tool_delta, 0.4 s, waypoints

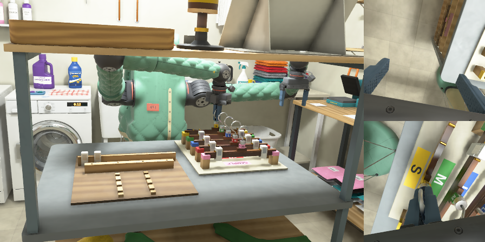R 181 369 1454, 0 100 0, 79 0 -62, 4. L 541 292 1504, 0 100 0, -97 0 -26, 110. Base. Camera 500, 1 26 97, 100 -5 0

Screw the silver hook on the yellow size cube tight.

R500499499500500598496 L500500500 B500500500
